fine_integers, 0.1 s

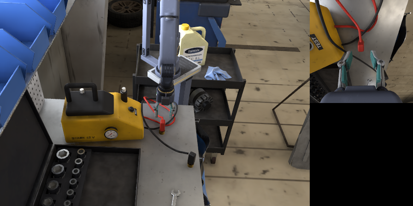R 353 213 999, 0 0 -100, -71 70 0, 51. Camera 1064 846 1890, -54 -52 -66, -72 69 4
35262,21305,99897,12064,-28953,32,5060

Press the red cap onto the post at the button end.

35377,21112,98797,12139,-28923,-10,5059
